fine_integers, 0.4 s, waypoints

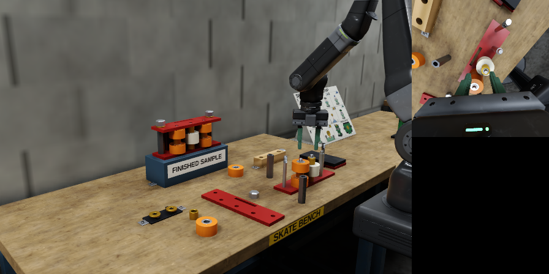R 428 -44 133, 0 0 -100, -80 -60 0, 42. Base. Camera -263 1031 504, 72 -64 -26, -67 -74 -1
42773,-4394,13316,-28080,14062,-15,4193,0,0,0

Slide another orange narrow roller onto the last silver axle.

51081,484,13463,-30467,7598,-13,7472,0,6,2
